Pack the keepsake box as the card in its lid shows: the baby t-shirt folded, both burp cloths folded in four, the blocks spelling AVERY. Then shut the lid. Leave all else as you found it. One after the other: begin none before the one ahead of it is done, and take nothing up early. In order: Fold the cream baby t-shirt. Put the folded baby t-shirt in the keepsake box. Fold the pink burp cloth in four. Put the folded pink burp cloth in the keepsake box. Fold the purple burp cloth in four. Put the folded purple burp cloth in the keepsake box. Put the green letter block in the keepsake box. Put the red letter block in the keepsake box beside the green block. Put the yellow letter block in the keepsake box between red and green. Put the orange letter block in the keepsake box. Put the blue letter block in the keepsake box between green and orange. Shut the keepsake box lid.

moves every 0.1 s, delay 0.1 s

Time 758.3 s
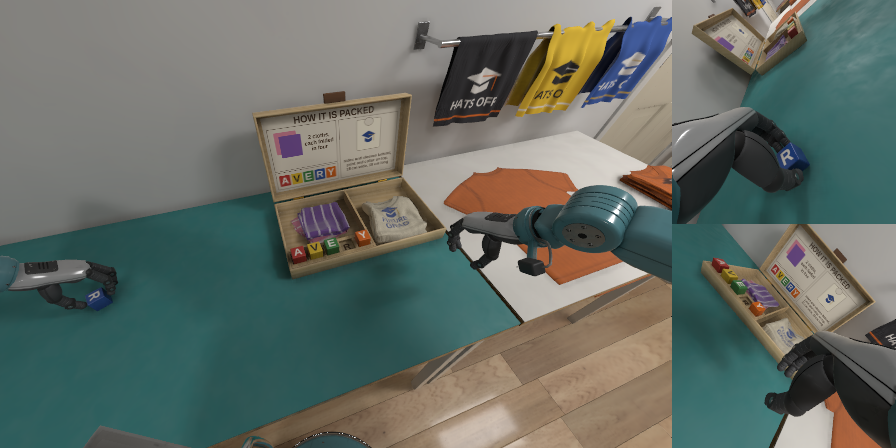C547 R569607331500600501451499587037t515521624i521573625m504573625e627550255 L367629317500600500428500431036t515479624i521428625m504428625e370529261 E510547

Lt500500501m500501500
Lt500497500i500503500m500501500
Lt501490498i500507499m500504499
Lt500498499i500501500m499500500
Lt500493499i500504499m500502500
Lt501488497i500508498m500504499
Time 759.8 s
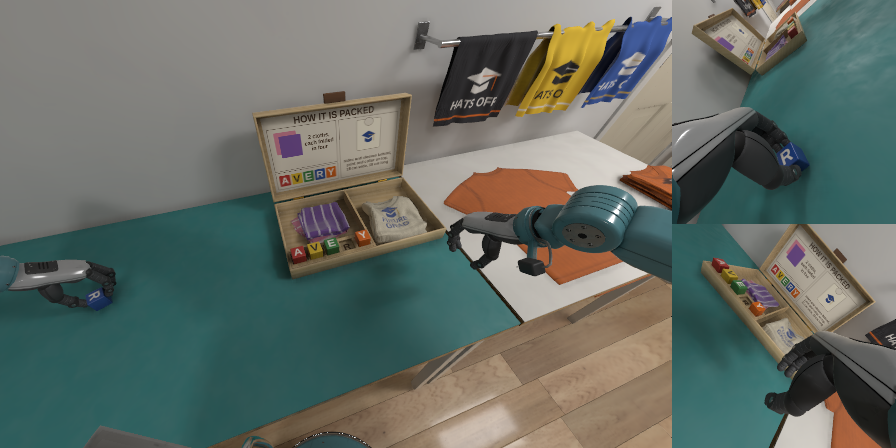C547 R569607331500600501451499587037t515521624i521573625m504573625e627550255 L367629317500600500428500431027t515474624i521432625m504431625e370529261 E510547

Le506492513
Le507492516
Le507494516
Le508493515
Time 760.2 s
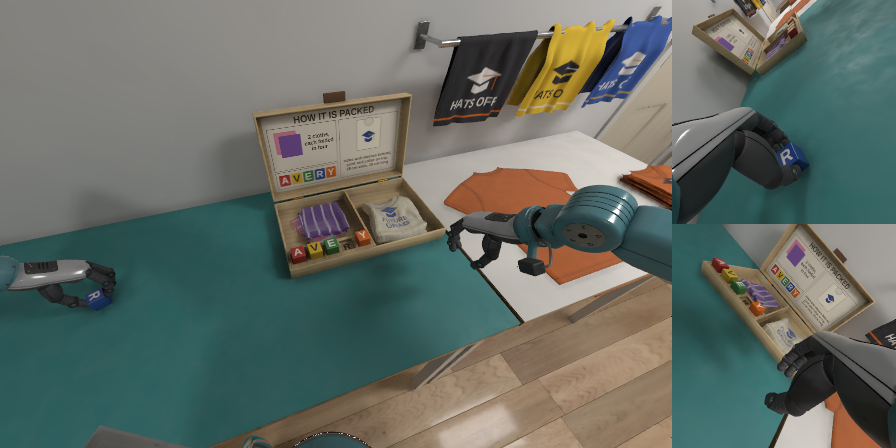C547 R569607331500600501451499587037t515521624i521573625m504573625e627550255 L367629317500600500428500431027t515474624i521432625m504431625e372526266 E510547

Le509495518
L500500500e510495518
L500499500e511494517
L503489501500498500500e508486508
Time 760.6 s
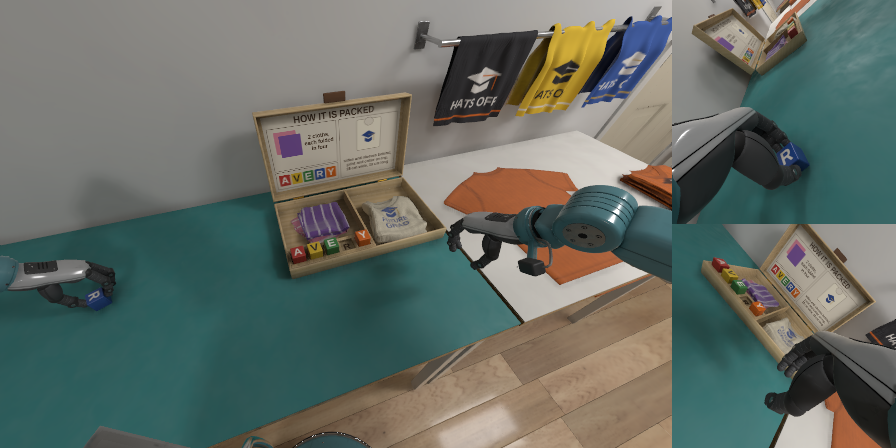C547 R569607331500600501451499587037t515521624i521573625m504573625e627550255 L367628317500600500428500431027t515474624i521432625m504431625e375524273 E510547

L507477503500496500500
L511472505500494500500
L515474506500493500500
L522479509500491500500
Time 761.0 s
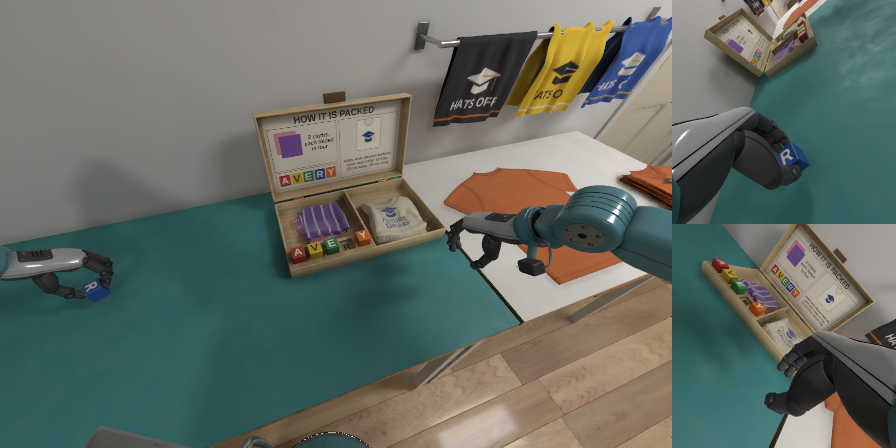C547 R569607331500600501451499587037t515521624i521573625m504573625e627550255 L371620319500600500433500426027t515474624i521432625m504431625e379515275 E510547

L530483512500488500500
L537487514500486500500
L540490516500486500500t503484496i499511497
L541492517500486500500
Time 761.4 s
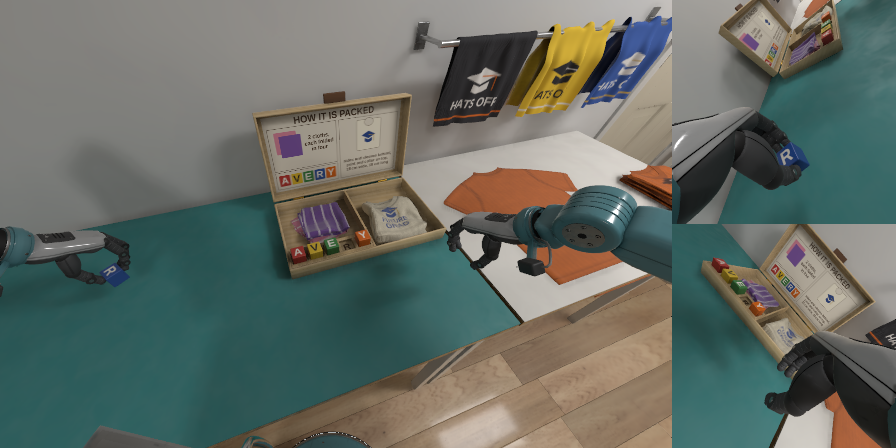C547 R569607331500600501451499587037t515521624i521573625m504573625e627550255 L384613324500600500448500415027t515474624i521432625m504431624e383504273 E510547

L541492517500485500500
L542492514500485499500
L544493513500486499500e463553463
L547495513500488500500e472566481
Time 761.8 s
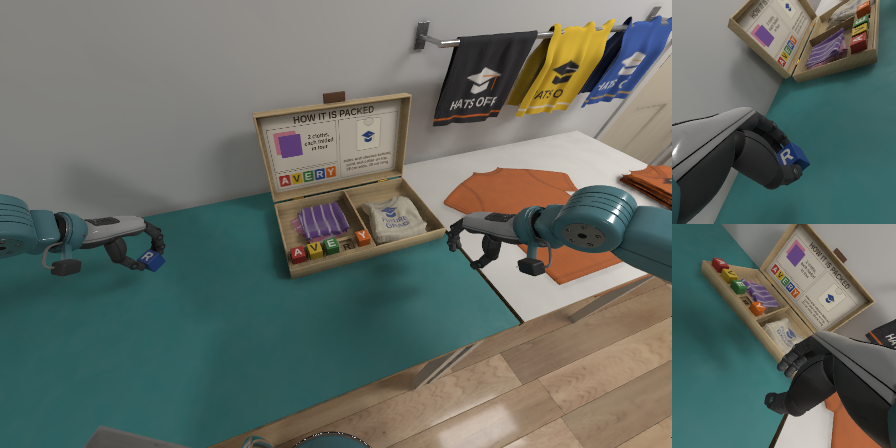C547 R569607331500600501451499587037t515521624i521573625m504573625e627550255 L402609331501600499468500405027t517474624i521432625m504431624e377507264 E510547

L547496513501489501500e483573496
L540496510501489501500e492591498
L533498506500490500500e505599500
L531500505500492500500t500484496
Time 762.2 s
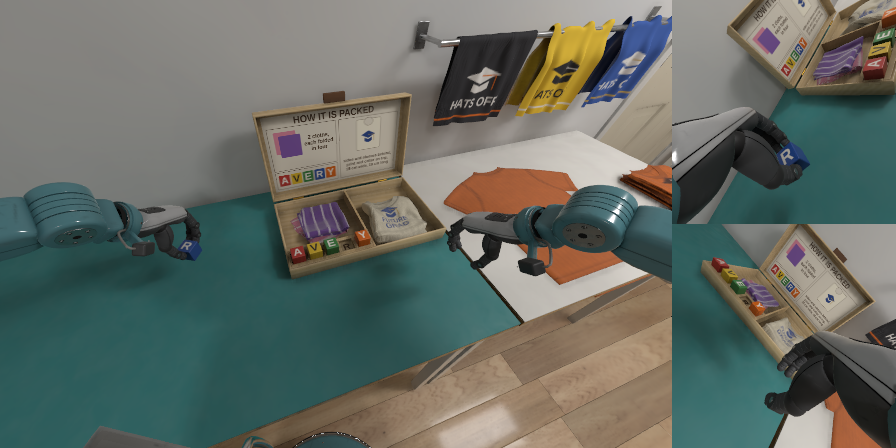C547 R569607331500600501451499587037t515521624i521573625m504573625e627550255 L421607336500600500484500401027t517474624i521432625m504431624e368540258 E510547

L539499506500492500500
L547499507499489500500
L551499508499488500500
L552498508500489500500
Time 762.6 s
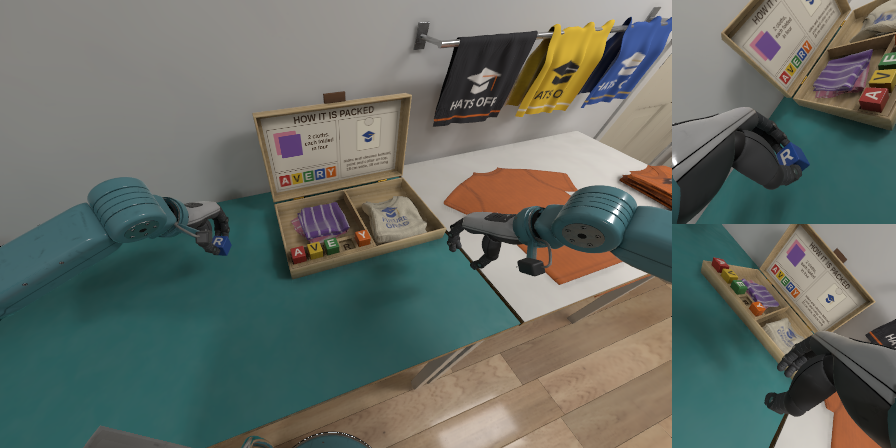C547 R569607331500600501451499587037t515521624i521573625m504573625e627550255 L439607339501600500498500400027t516474624i521432625m504431624e380572267 E510547

L551498508500489501500e550525540
L550498508500489501500e551517538
L548499508500490500500e550513531
L546500508500492500500
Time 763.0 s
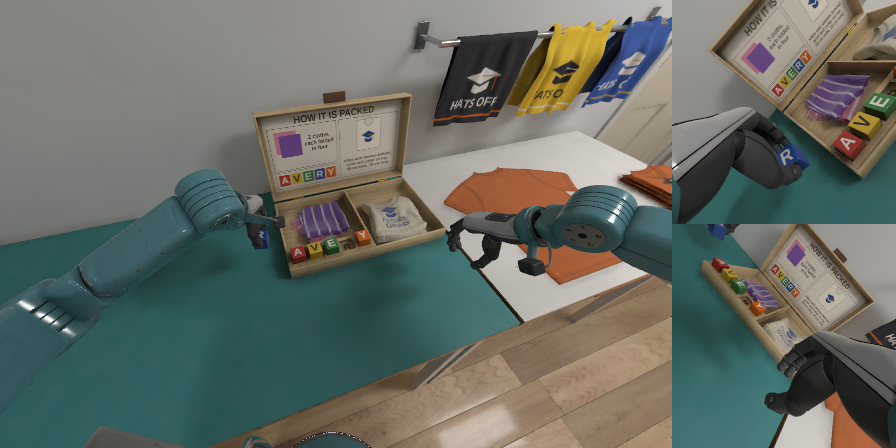C547 R569607331500600501451500587037t515521624i521573625m504573625e627550255 L461606343500600500515500401027t516474624i521432625m504431624e401584284 E510547

L544500507500494500500
L543501507500495500500
L543501507500495500500
L543501507501495500500
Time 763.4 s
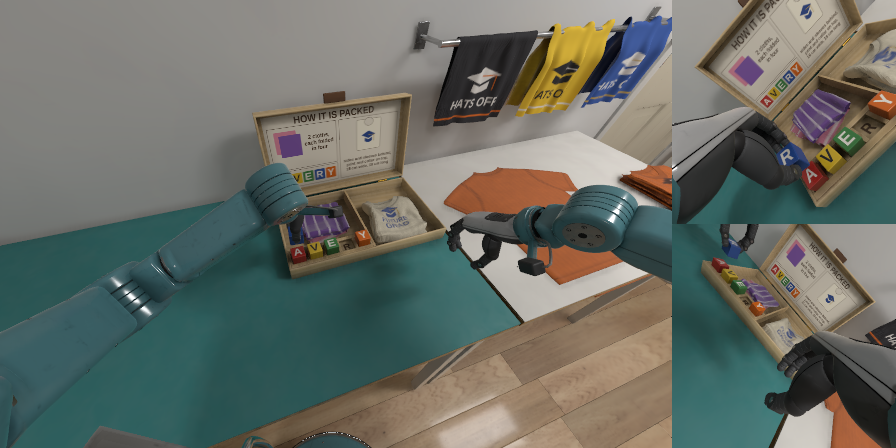C547 R569607331500600501451499587037t515521624i521573625m504573625e627550255 L480606346500600499524500403027t516474624i521432625m504431624e422587294 E510547

L543502508501494499500e542494511
L542504509500494499500e538487513
L538508509500496500500e532487510
L533513508e528493504
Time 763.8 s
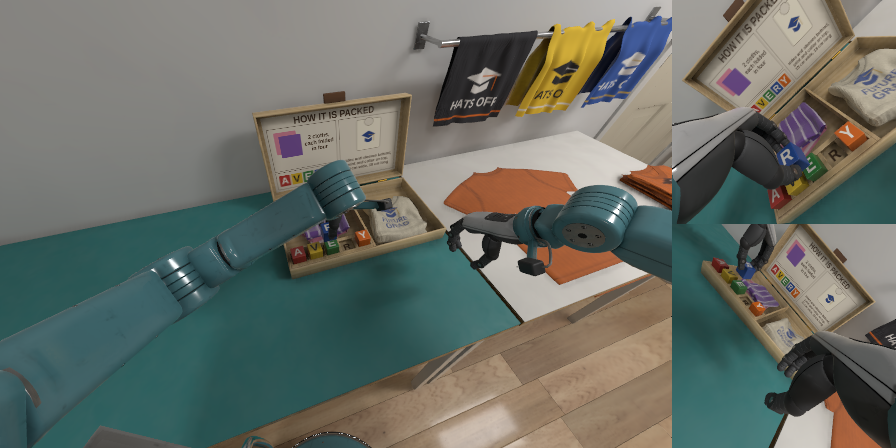C547 R569607331500600501451499587037t515521624i521573625m504573625e627550255 L498607350500600500532500405027t516474624i521432625m504431624e440585300 E510547

L524521507e520501498
L515528505e512506494
L507522502e505506495
L502509500
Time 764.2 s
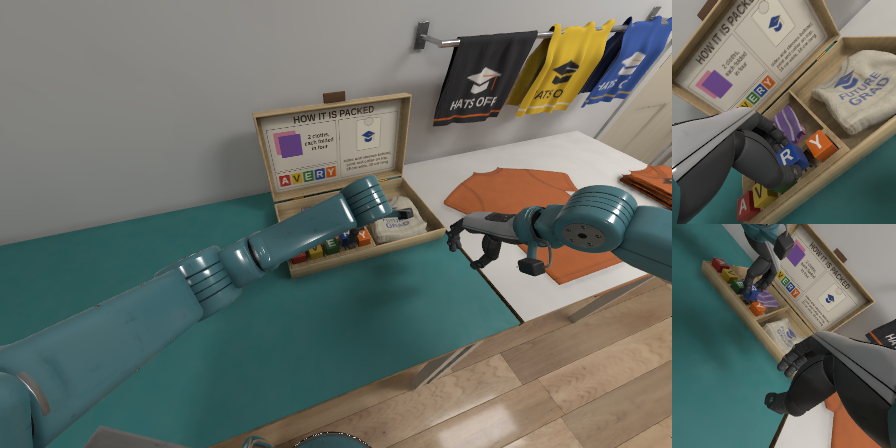C547 R569607331500600501451499587037t515521624i521573625m504573625e627550255 L507617353499600500533500406027t516474624i521432625m504431624e450584300 E510547

hold
L499500500500499499500
hold
hold
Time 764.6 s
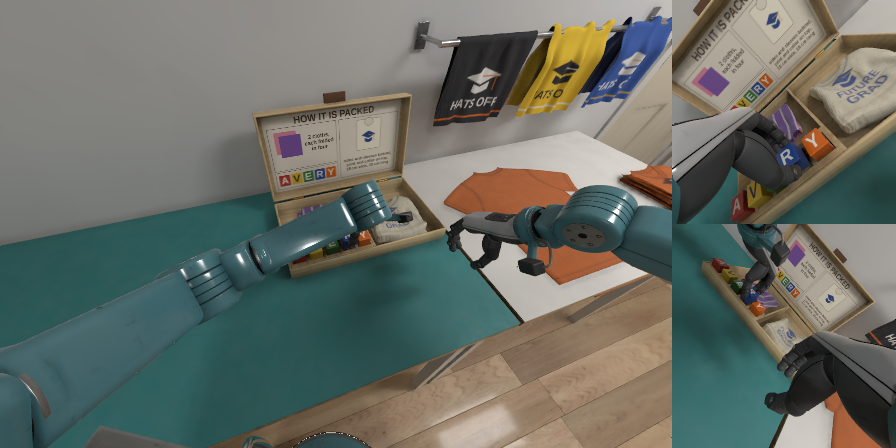C547 R569607331500600501451499587037t515521624i521573625m504573625e627550255 L507618353500600500534500406027t516474624i521432625m504431624e450585299 E510547

hold
L501500500
L501501500
L501502500
L500502500
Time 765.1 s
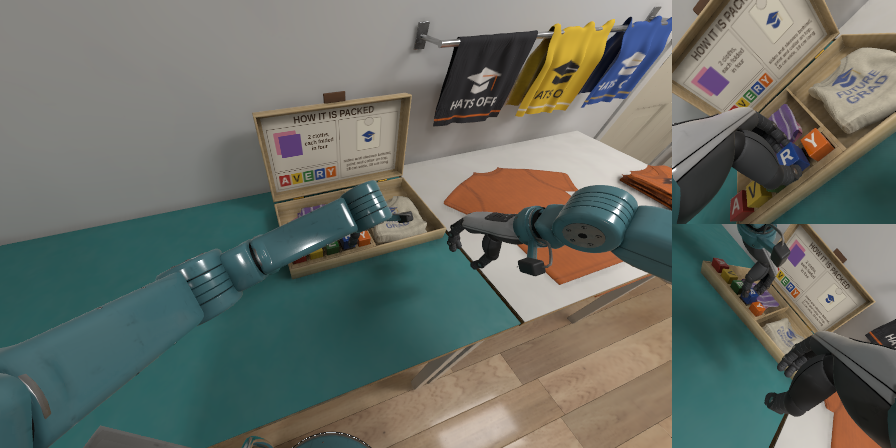C547 R569607331500600501451499587037t515521624i521573625m504573625e627550255 L507618353500600500534500406027t516474624i521432625m504431624e450585299 E510547

L500502500
L500502500
L500503500
hold
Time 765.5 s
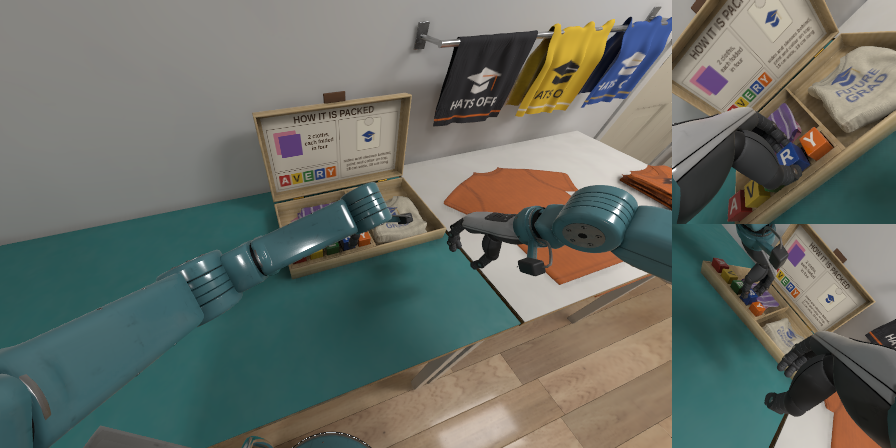C547 R569607331500600501451499587037t515521624i521573625m504573625e627550255 L507619353501600500534500406027t516474624i521432625m504431624e450585299 E510547

L500503500
hold
L500500500
hold
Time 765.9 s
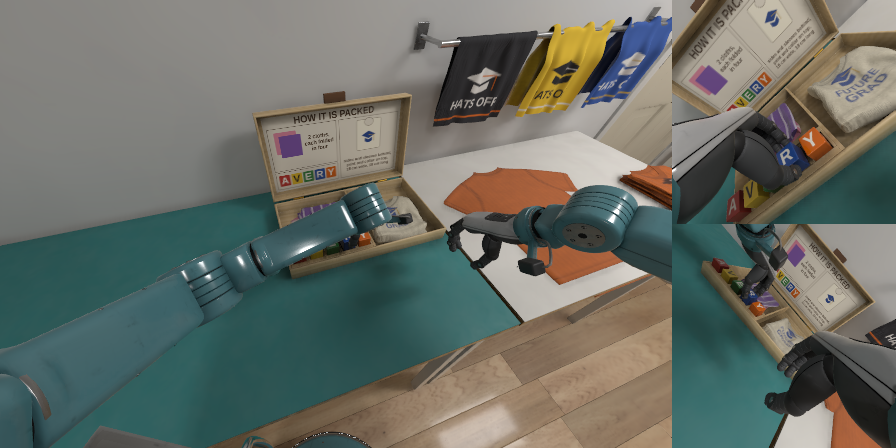C547 R569607331500600501451499587037t515521624i521573625m504573625e627550255 L508619353501600500534500406027t516474624i521432625m504431624e450585299 E510547

hold
hold
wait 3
L499499500
L499498500
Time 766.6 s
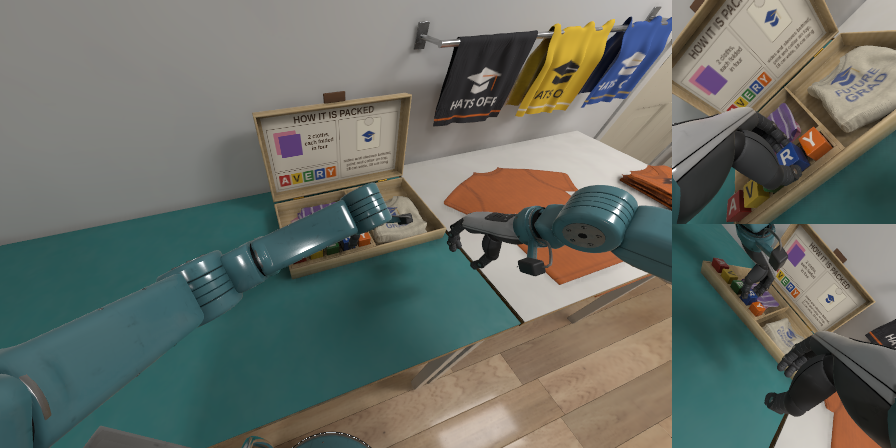C547 R569607331500600501451499587037t515521624i521573625m504573625e627550255 L508619353501600500534500406027t516474624i521432625m504431624e450585299 E510547

L499498500
hold
L500500500
L500501500
L500502500
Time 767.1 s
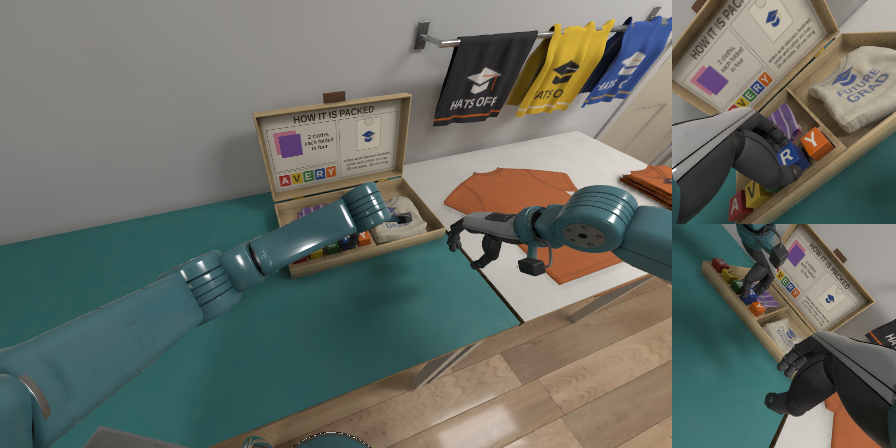C547 R569607331500600501451499587037t515521624i521573625m504573625e627550255 L507619353501600500534500406027t516474624i521432625m504431624e450585299 E510547

L500503500
L500503500
L500502500
L500502500
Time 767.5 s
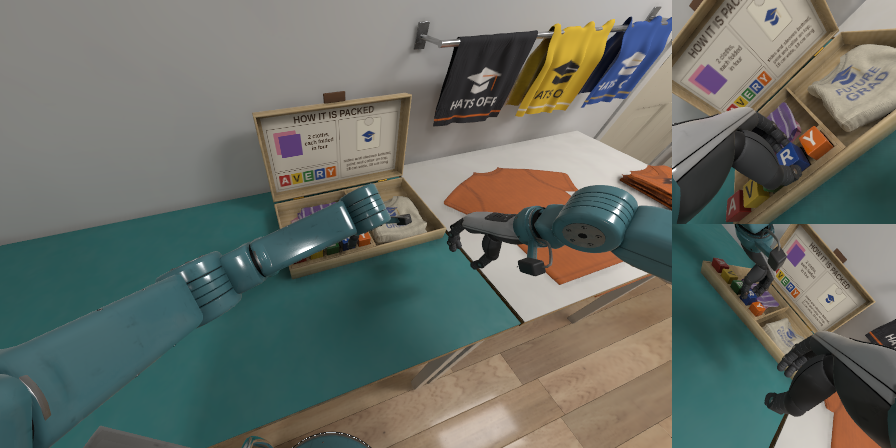C547 R569607331500600501451499587037t515521624i521573625m504573625e627550255 L507620353501600500534500406027t516474624i521432625m504431624e450585298 E510547

L500502500
L500503500
hold
L500501500
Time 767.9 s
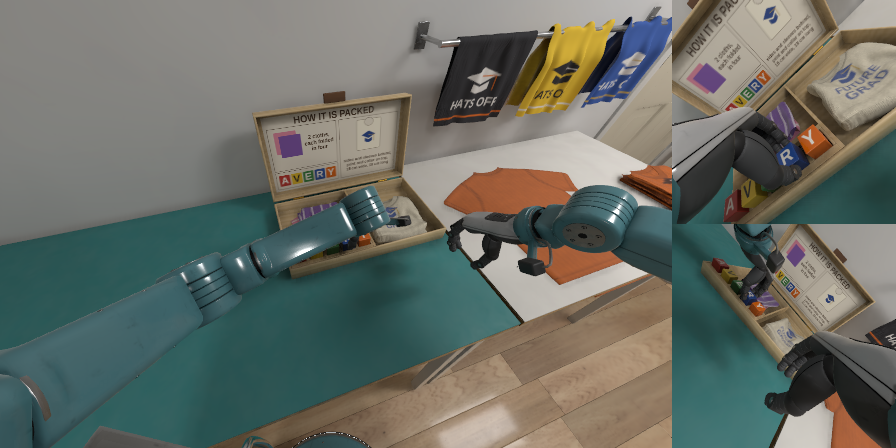C547 R569607331500600501451499587037t515521624i521573625m504573625e627550255 L507621353500600500534500406027t516474624i521432625m504431624e450586298 E510547

hold
hold
Lt500491498i500506499m500503500
Lt500499500i500501500m500501500
Lt500501500i500499500m500499500
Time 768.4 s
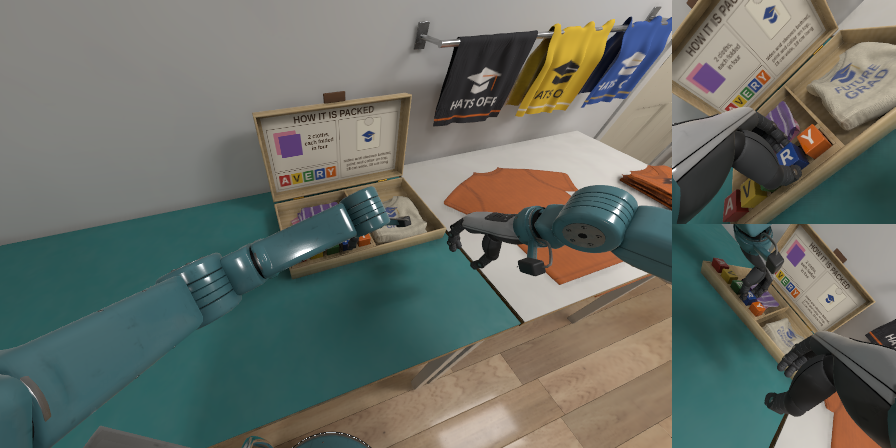C547 R569607331500600501451499587037t515521624i521573625m504573625e627550255 L507621353501600500534500406028t515474624i521432625m504431625e450586298 E510547

Lt500502500i500499500m500498500
Lt500502500i500498500
Lt500502500i500497500m500497500
Lm500499500
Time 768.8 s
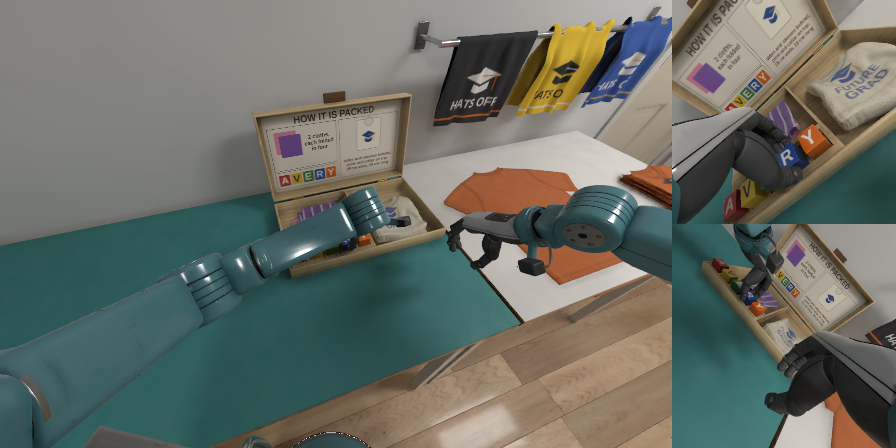C547 R569607331500600501451499587037t515521624i521573625m504573625e627550255 L507621353501600500534500406032t515477624i521430625m504429625e450586298 E510547

Lt500502500m500499500
Lt500502500i500499500m500499500
Lt500502500i500499500
L500498500t500502500i500499500m500498500
L500492500i500499500
L500482500
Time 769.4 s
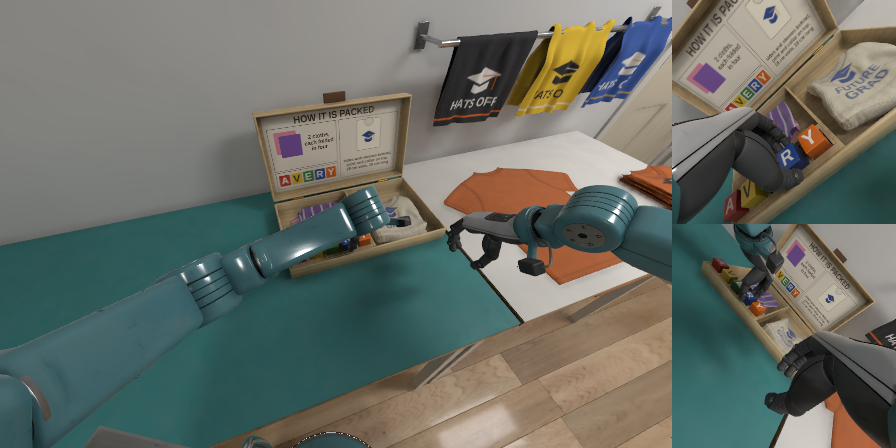C547 R569607331500600501451499587037t515521624i521573625m504573625e627550255 L507621353500600500534500406038t515479624i521427625m504427625e450586298 E510547

L500469500
L500468500
L500481500
L500495500500500501500
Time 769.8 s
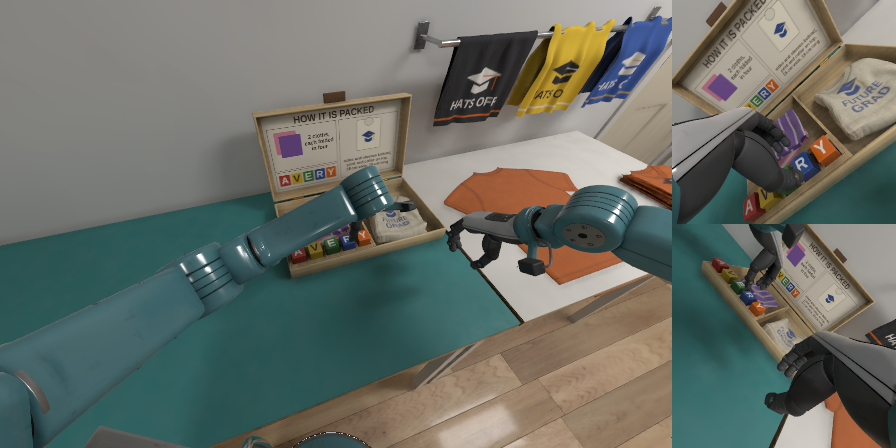C547 R569607331500600501451499587037t515521624i521573625m504573625e627550255 L507610353501600500534500406039t515480624i521426625m504426625e451582301 E510547

hold
hold
hold
L499500500 B500499500
L498500499 B501498500
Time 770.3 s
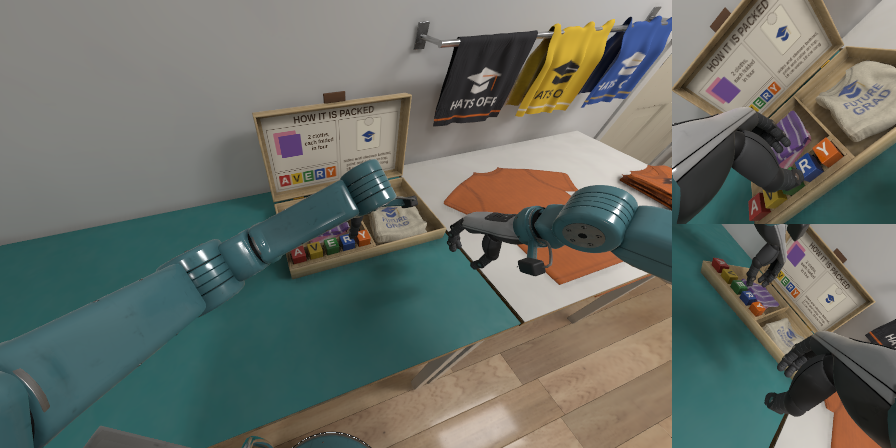C547 R569607331500600501451499587037t515521624i521573625m504573625e627550255 L507609353500600500533500406039t515480624i521426625m504426625e451582301 E510547

L497501499 B502497500
L496501499 B502496500
L495500498 B502495500
L494499497 B503495500
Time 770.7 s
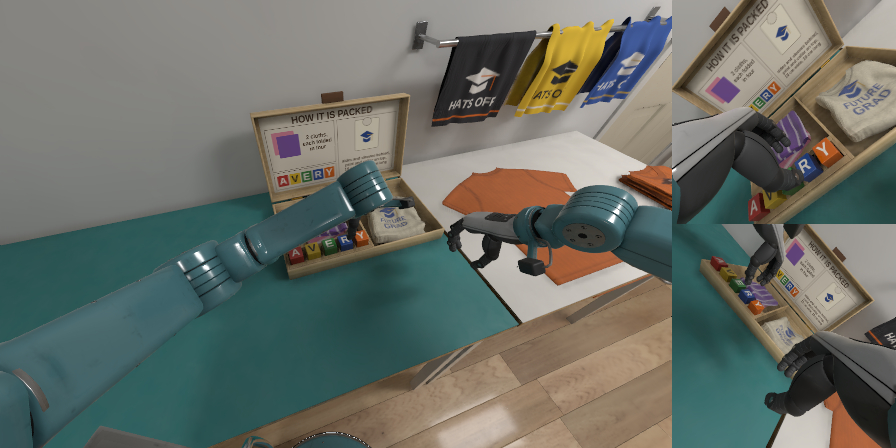C547 R569607331500600501451499587037t515521624i521573625m504573625e626550255 L506609352500600500533500406039t515480624i521426625m504426625e450582301 E510547

L493500498 B504494500
L492501498 B504493500
L491500497 B504492500
L491499496 B504491500
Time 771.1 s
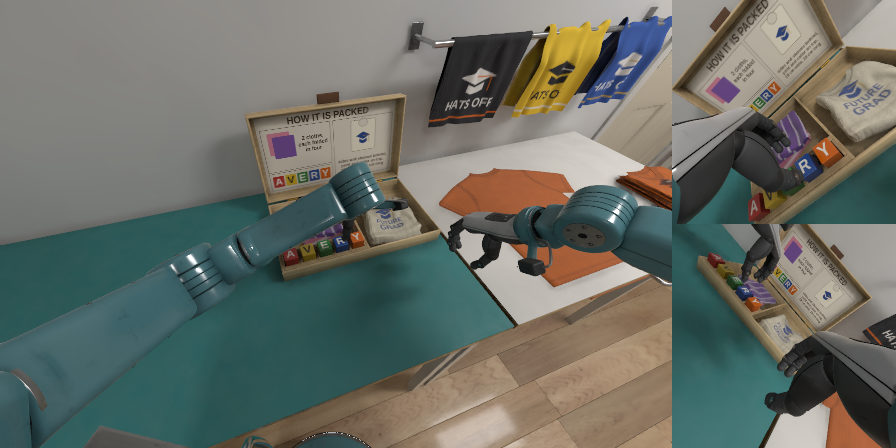C547 R569607331500600501451499587037t515521624i521573625m504573625e626550254 L502609351500600500533500406039t515480624i521426625m504426625e447583300 E510547

L489500497 B505490500
L489501497e487501500 B506489500
L488501496 B506489500
L488500496 B506488501
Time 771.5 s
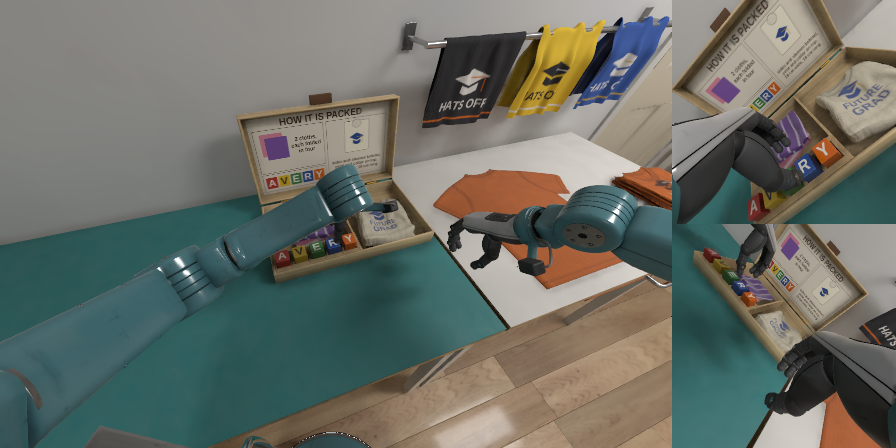C547 R569607331500600501451499587037t515521624i521573625m504573625e626550254 L498609350500600500533500406039t515480624i521426625m504426625e442584300 E510547

L487499495 B506488501
L487500495 B506487500
L485500496 B507487500
L485500495 B507486500
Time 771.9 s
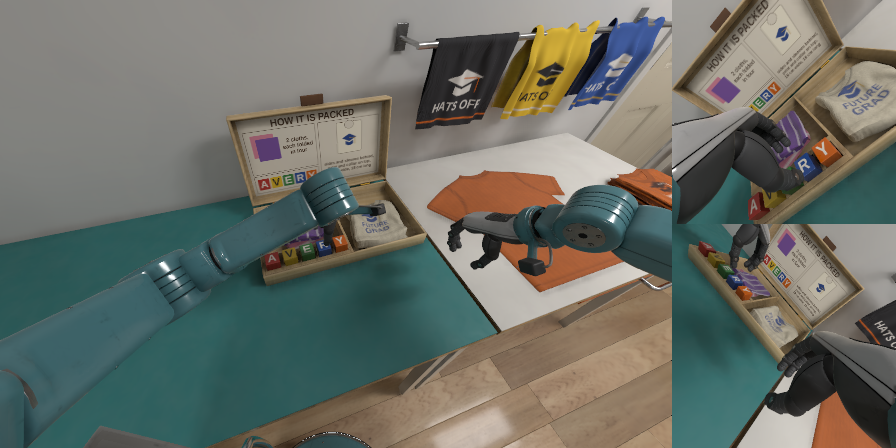C547 R569607331500600501451499587037t515521624i521573625m504573625e626550255 L492609348500600500533500406039t515480624i521426625m504426625e436585299 E510547

L485501495 B507486500
L485500495 B508486500
L485500495 B508485500
L484501495 B507485500
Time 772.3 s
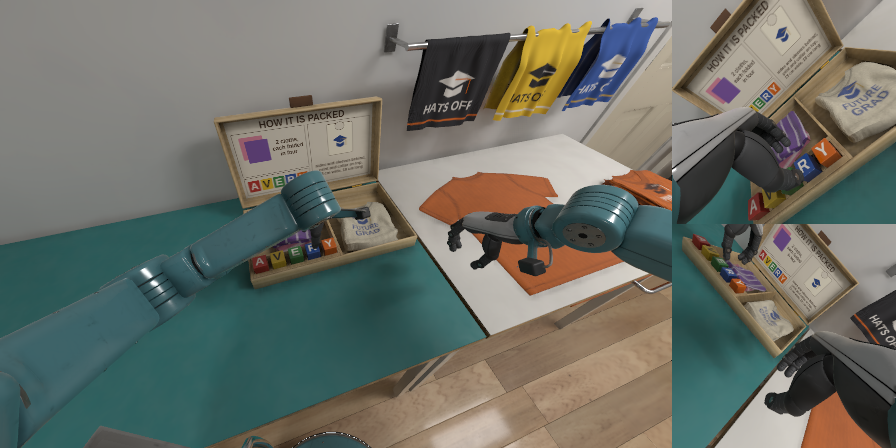C547 R569607331500600501451499587037t515521624i521573625m504573625e626550255 L485608346500600500534500406039t515480624i521426625m504426625e430587297 E510547

L485500494 B507485500
L484499494 B508486500
L484500495 B508486501
L484501496 B508485501
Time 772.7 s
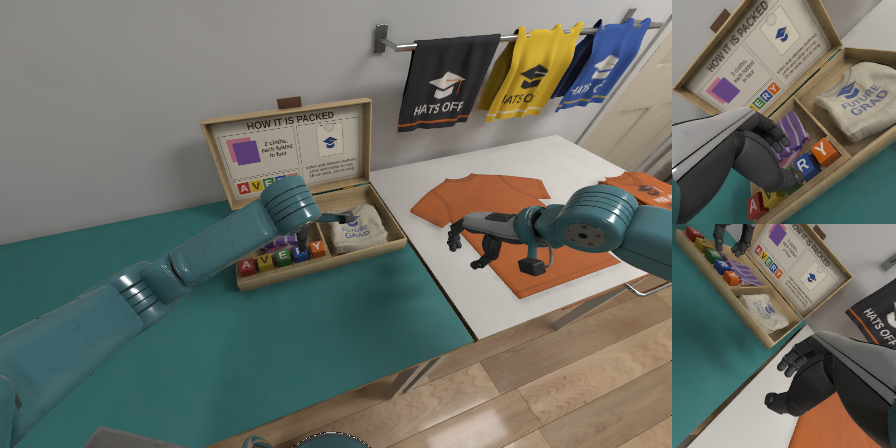C547 R569607331500600501451499587037t515521624i521573625m504573625e626550254 L479609343500600500533500406039t515480624i521426625m504426625e424588294 E510547

L485500495 B507485500
L486500495e483497495 B507486500
L485500495e483497495 B507487500
L485500495 B507487500
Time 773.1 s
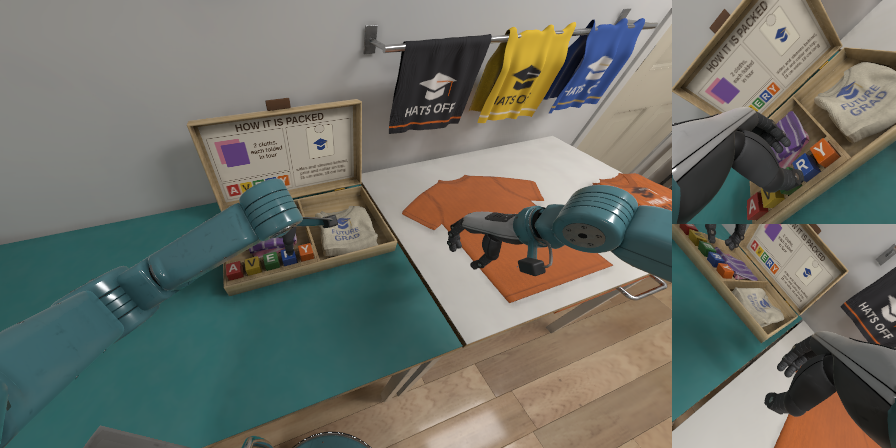C547 R569607331500600501451499587037t515521624i521573625m504573625e626550255 L472609341500600500533500406039t515480624i521426625m504426625e417588292 E510547

L486500495 B507487500
L487500496 B506487500
L487500496 B506488500
L487500495 B506489500
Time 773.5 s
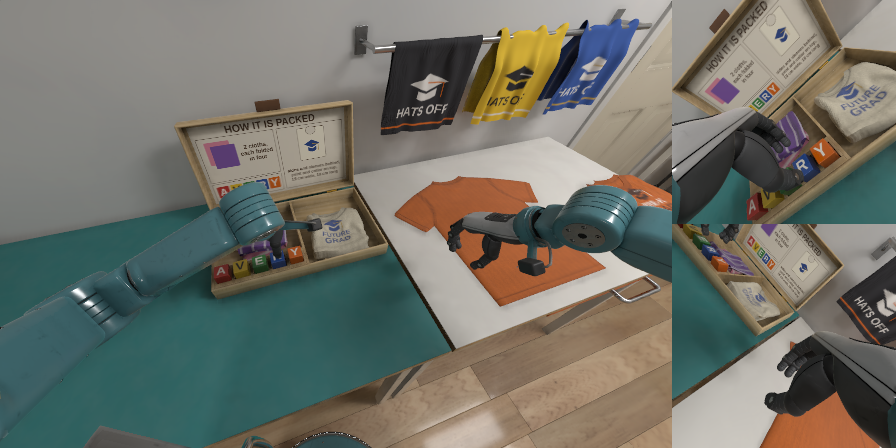C547 R569607331500600501451499587037t515521624i521573625m504573625e626550255 L466609339500600500533500406039t515480624i521426625m504426625e411587289 E510547

L489500496 B506489500
L489500497 B505490500
L491500497 B505491500
L491500497 B504492501
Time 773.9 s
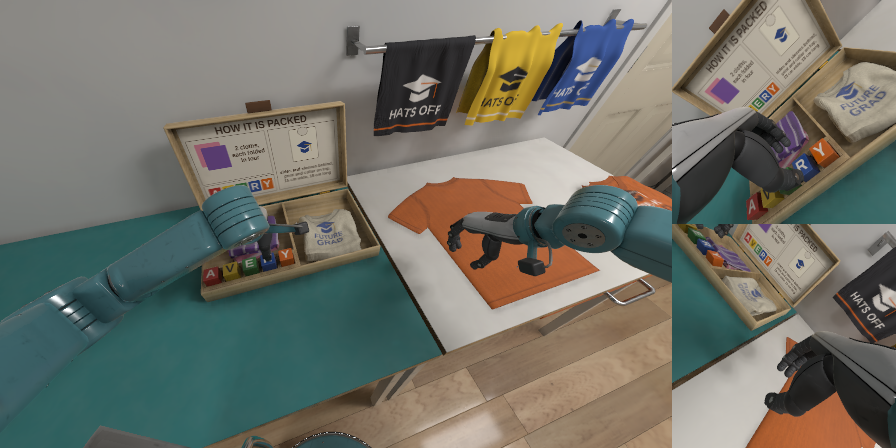C547 R568607331500600501451499587037t515521624i521573625m504573625e626550255 L461609337500600500533500406039t515480624i521426625m504426625e406587287 E510547

L492500498 B504492501
L492500497 B503493500
L493500497 B503494500
L495500498 B503495500
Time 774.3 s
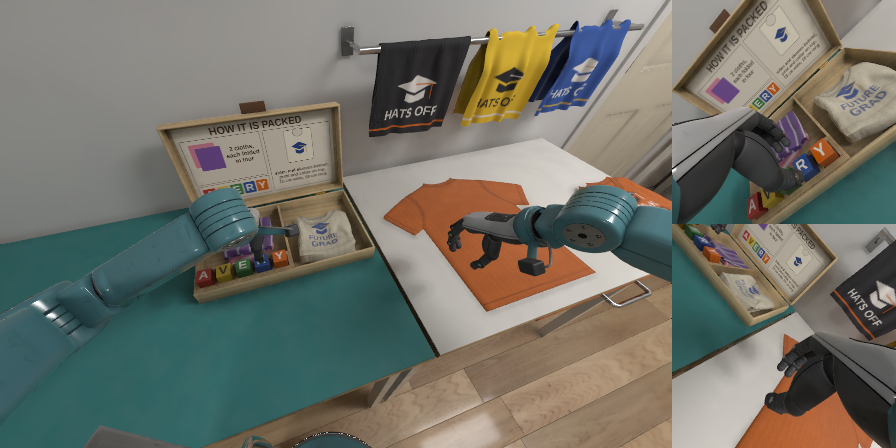C547 R569607331500600501451499587037t515521624i521573625m504573625e626550255 L458609336500600500533500406039t515480624i521426625m504426625e403586285 E510547

L496500499 B502496500
L497500499 B501497500
L497500499 B501498500
hold
